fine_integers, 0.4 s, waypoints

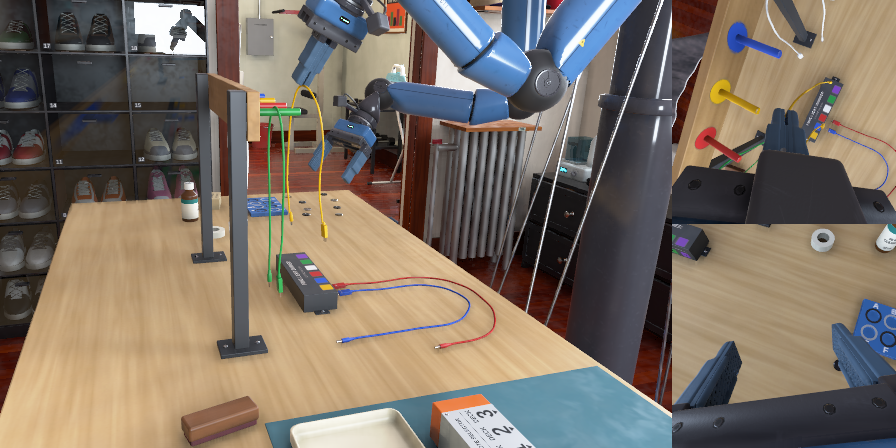R 466 -285 131, 61 26 -75, 50 -86 11, 94. L 627 57 358, 43 -26 -86, -90 -22 -38, 1. Base. Camera 877 984 407, -31 -91 -29, -95 31 3
46569,-28463,13080,-27483,-7989,-10846,9400,62660,5656,35755,-22554,19071,-7925,138,0,0,0

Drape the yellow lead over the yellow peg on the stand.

46546,-28458,13113,-27483,-7991,-10849,9400,63783,5717,35625,-22753,18936,-7889,0,-8,-3,0
